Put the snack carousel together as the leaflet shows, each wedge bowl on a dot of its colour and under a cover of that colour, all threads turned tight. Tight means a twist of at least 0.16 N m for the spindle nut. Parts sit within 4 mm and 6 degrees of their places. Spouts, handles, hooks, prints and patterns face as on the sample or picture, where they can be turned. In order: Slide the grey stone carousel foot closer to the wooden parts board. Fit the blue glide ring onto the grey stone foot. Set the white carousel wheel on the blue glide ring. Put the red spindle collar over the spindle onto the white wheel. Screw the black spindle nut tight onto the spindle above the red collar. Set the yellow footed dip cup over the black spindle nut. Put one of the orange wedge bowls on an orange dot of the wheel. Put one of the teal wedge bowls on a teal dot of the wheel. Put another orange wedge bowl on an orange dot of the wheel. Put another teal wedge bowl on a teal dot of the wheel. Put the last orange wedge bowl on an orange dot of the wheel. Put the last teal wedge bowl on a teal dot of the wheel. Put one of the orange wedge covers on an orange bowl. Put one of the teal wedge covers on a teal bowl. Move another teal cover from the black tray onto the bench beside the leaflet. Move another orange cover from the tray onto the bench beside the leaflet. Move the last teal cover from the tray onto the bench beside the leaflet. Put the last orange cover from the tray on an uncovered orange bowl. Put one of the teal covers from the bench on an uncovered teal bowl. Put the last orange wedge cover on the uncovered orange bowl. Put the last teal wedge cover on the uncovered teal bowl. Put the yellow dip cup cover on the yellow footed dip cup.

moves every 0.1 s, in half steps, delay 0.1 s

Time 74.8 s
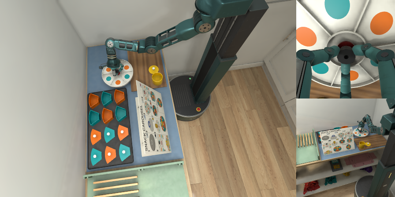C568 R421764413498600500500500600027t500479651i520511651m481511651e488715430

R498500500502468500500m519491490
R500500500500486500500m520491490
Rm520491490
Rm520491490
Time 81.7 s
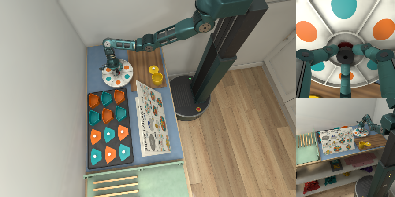C568 R420764413500600500485500599032t500477653i520512653m477513653e485709431

R502500500500492500500t500507497i491495496m510494496
R502500500500536500500t500514493i483490490m518490491
R502500500500568500500t500517492i479488488m520488489
R502498500500588500500i481489489
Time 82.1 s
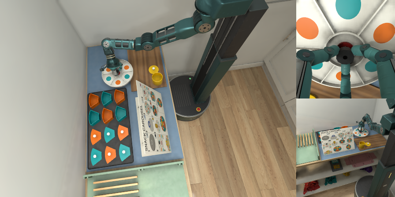C568 R420764413500600500490500599027t500479652i518510652m480512652e483706430

R502498500500598500500t500518491i479488487m521488488
R502498498500604500500t500520490i476486485m523487487
R502498498500606500500t500522488i474485482m526485484
R502498498500608502500i474484482
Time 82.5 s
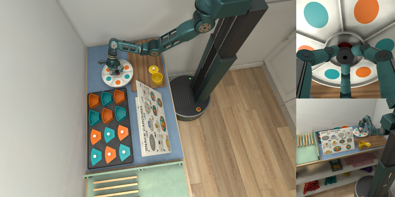C568 R420764414501600500557499582026t500479652i518510652m481511651e493721430

R500498498502606502500t500520490i476486485m523486486
R500498498502580502500t500509496i489493495m511494495
R500498498500540502500t500499500i500500501m500500501
R498498498500484500500t500499500i501500500m499500500
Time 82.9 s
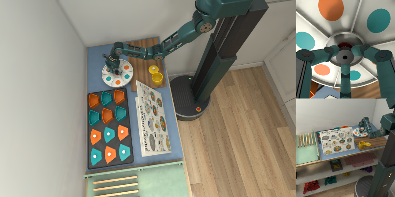C568 R420764414500600500595500533027t500478652i518510652m480511652e499728425

R498498498502432498500t500499500i501501500m499501500
R500500498502404500500t500498500i501500499m498501499
R498500500500396500500t500497500i501501499m497502500
R500500500498394500500m499501500
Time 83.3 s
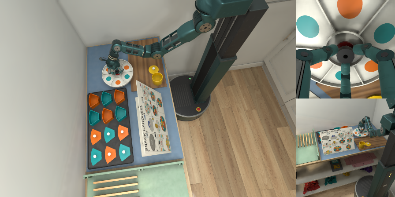C568 R421764413500600501569499573033t500475652i521512652m478512652e497725427

R498498502498394500500t500501500m499500501
R500500502500400500500t500505500i497498501m503498501
R498498500500410500500
R500500500500424500500t500500501i496498500m504497500
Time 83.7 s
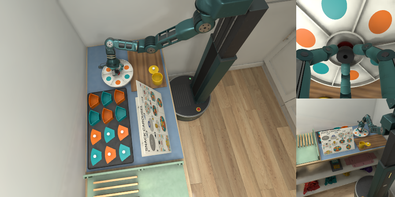C568 R420764414500600501502499600032t500476653i521512653m478512653e488714430

R502500500500450500500t500501499i498499499m501499499
R502500500498476500500t500511496i488493494m513492494
Rt500519491i478487487m522487487
Rt500517492m521488488
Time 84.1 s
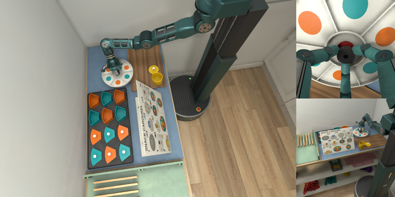C568 R421764414500600500471500596028t500478652i519511652m481511652e481701430

hold
Rm520489489
hold
R498498500
R498496500
hold
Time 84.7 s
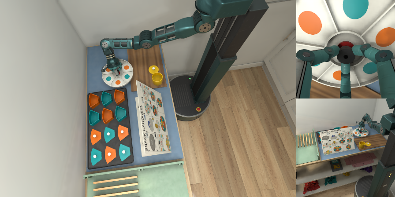C568 R421764413500600500472500596027t500479652i519511652m481511652e481701430

Rt500518491i475486485m523487486
Rt500520490i473485483m526486484
Rt500522488i471483480m528485482
Rm528485482
R496496501502518500500
R496496501502548500500m528485483
R498496500500570502500t500522489i471484481m528485482
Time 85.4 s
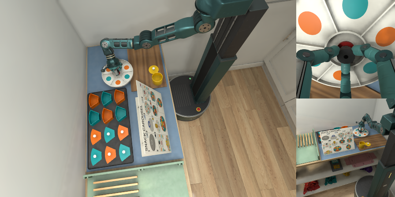C568 R421764413501600500476500597026t500479652i519511652m481511652e482702430

R498496502500586502500
R498496502500598502500m528485482
R498496502500604502500m528486482
R498496502500608502500m528486482
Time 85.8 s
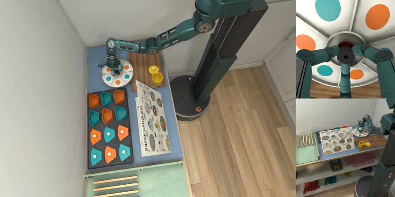C568 R421764413501600500533499594026t500479652i519511652m481511652e491718430

R498496502500608500500m528486483
R498496500502604500500t500519491i474486485m524488486
R498496500502574502500t500508497i489494495m511495495
R500496500500536502500t500499500i499500500m500500501
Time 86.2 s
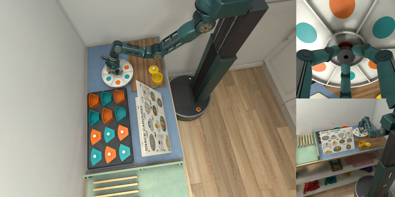C568 R420764413501600500589499545026t500479652i519511652m481511652e498727426

R500498502500478500500t500499500i501500500m499500500
R500498502500428498500t500498499i501500499m499501499
R500500502500400500500t500498499i501501499m499501499
R500500500500392500500t500497500i502501499m498501499
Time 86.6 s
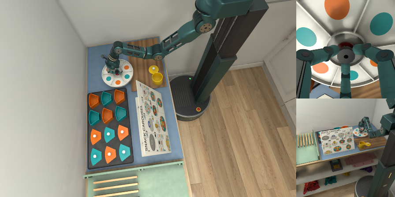C568 R420764413500600501586500552031t500477652i521512653m478512653e498726426

R502502498500390500500
R500502498498394498500t500499501i499500500m501500500
R500500500498404498500t500503501i497498501m503498501
R500498500498414500500
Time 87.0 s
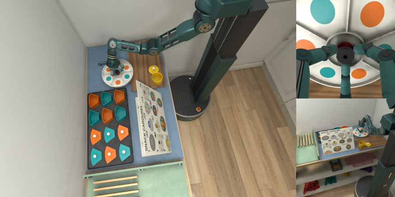C568 R420764414500600501526499597035t500474652i522513652m477513652e490717430

R500500500498426500500t500505500i496498500m504498500
R500500500500452500500t500501499i499499499m502499499
R502500500500484500500t500510495i488493494m513492493
R502500500500526500500t500519491i478488487m524486486
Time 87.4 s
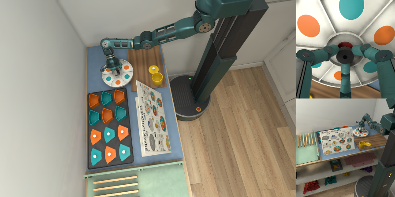C568 R420764413500600500475500597030t500477653i519511652m479512653e482702430

R500500502500560500500t500524488i473484482m529483481
R502498502500582500500t500518492i479488488m523486487
R502498500500594500500t500516492i481489489m523487487
R502498500500602500500t500518491i478488487m525485485
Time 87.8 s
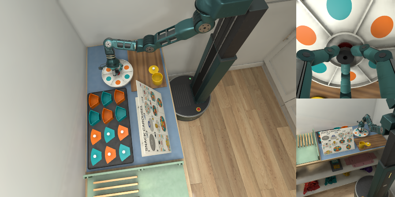C568 R420764413500600500509500600026t500479652i517510651m480511652e487713431

R502498500500606500500t500521489i475486484m528484482
R502498498500608502500t500522489i474485483m529483481
R502498498502606502500
R502498498500588502500t500512494i485492492m517490491
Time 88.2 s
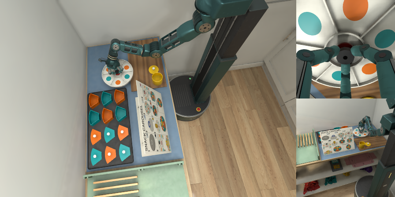C568 R420764414501600500574500567026t500479652i517510651m480511652e496725428

R501498496500552500500t500501500i498499500m502499500
R501498496502504500500t500499500i501500500m499500500
R500498498502448500500t500499500i501500500m499501500
R500500498500408500500t500498499i501500499m499501499
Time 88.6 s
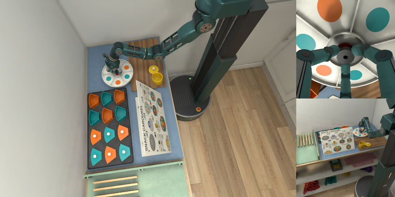C568 R420764414500600500594500534029t500478652i519511652m479512653e499728425

R500500500500394500500t500498499i501501499m498501499
R500500500500394500500t500498499i502501499m497502499
R498500500500394500500m498501500
R498500500500398500500t500503501i502501501m503498501
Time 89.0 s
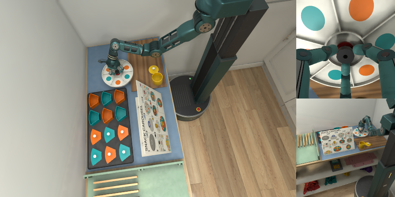C568 R420764414500600501550499586034t500475651i521512652m477513652e494722429

R498498500498410500500t500502501i502501501m508495501
R500498500498418500500t500503501i502501501m504498500
R500498500500440500500t500504500m500500499
R498500500500470500500t500505500
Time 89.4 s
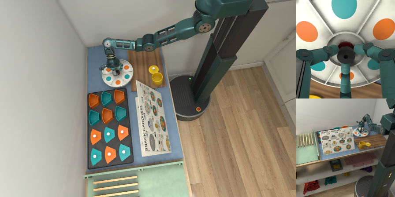C568 R420764413500600500485500599033t500477652i523513652m479512653e484707431

R498500502500512500500t500505498i493496498m509495497
R500500502500550500500t500509495i486492494m517490493
R502500502500574500500t500514493i481489491m523487489
R500500502500590500500t500516492i483490491m523487488
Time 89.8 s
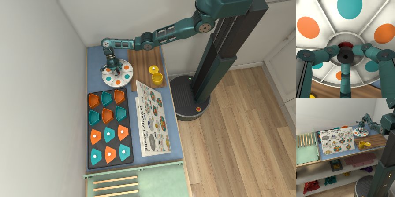C568 R420764413500600500488500599028t500479652i520511651m480511652e484707431

R500500500502600500500m522488488
R500500500502606500500t500517492i482490490m523487487
R500500500500606502500t500518491i480488488m526485485
R500500500500606502500t500521489i477487486m528484482
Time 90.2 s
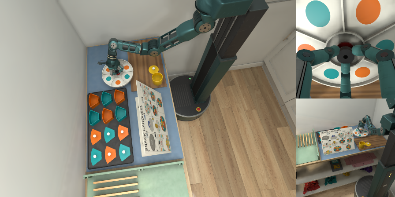C568 R420764414501600501554499584027t500479652i519511651m481511652e494722429

R500500500500600500500t500517492i481489490m523487487
R500500498500568500500t500506498i493496498m508495497
R500498498500524502500t500499500i501500500m499500500
R500500498500466500500t500498500i501501500
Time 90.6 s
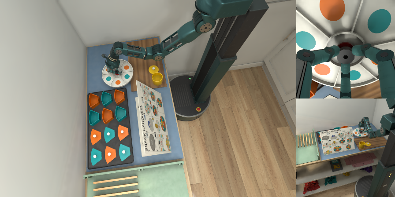C568 R420764414500600500594500533027t500479652i519511651m481511652e499727425

R500502500500420498500t500498500m499501500
R500500500500398500500t500498500i501501500m498501500
R500500500500394500500t500498500i502501500m497502500
R500500502500394500500
